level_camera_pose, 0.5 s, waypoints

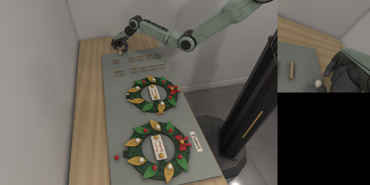R -154 739 1129, -2 100 1, -89 -2 45, 14, tips 23 33 129, 23 80 130, 8 53 90, -13 48 80. Base. Camera 1636, -2 72 69, 100 3 0
R462685532498600501411498545014t500500500i500500500m500500500r500500500 B500500500

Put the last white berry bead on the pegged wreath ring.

R461691532498600501411498545014t500499500
